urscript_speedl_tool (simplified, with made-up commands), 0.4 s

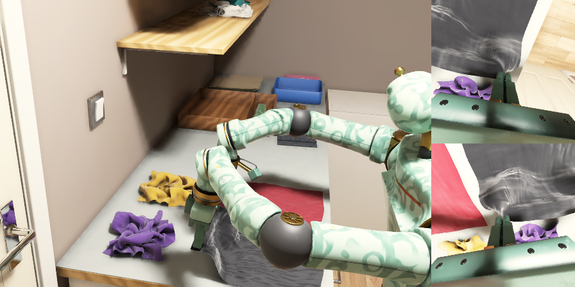R 20 649 1094, -16 99 3, -21 0 -98, 2. L -22 649 924, -15 99 3, -20 0 -98, 2. Base. Camera 740, 1 39 92, 100 -3 0

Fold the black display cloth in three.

right: speedl(in_tool([0.111, -0.001, -0.131, 0.01, -0.05, 0.00]), a=5)
right: rq_move(248)
left: speedl(in_tool([0.117, -0.001, -0.129, 0.01, -0.04, 0.00]), a=5)
left: rq_move(248)
set_base([0.000, 0.000, 0.000])
